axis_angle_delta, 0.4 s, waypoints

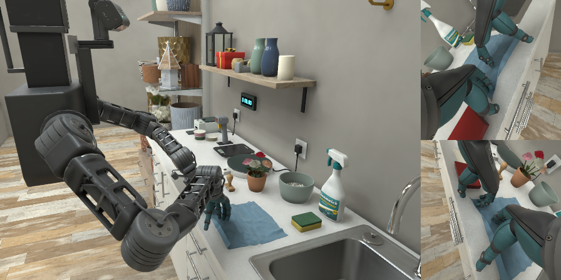R 469 -172 945, -15 -14 -98, 75 63 -21, 96, tips 15 -12 123, 21 106 124, 4 107 125, -13 107 122. L 463 -51 928, -9 7 -99, -81 57 12, 37, tips 15 -21 124, 21 -72 126, 4 -73 125, -13 -74 121. Base. Camera 134 -1006 1571, 34 88 -33, 93 -36 0

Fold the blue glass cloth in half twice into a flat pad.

right position: -0.2 0.2 -0.3; rotation: 0.92 0.38 0.00 0.5; thumb: 0.0 0.0 0.0; index: 0.0 0.0 0.0; middle: 0.0 0.0 0.0; ring: 0.0 0.0 0.0
left position: 0.0 0.1 -0.2; rotation: 0.61 0.79 0.06 0.3; gripper: 3.8; thumb: 0.0 0.0 0.0; index: 0.0 0.0 0.0; middle: -0.1 0.0 0.0
base: 0.0 0.0 0.0
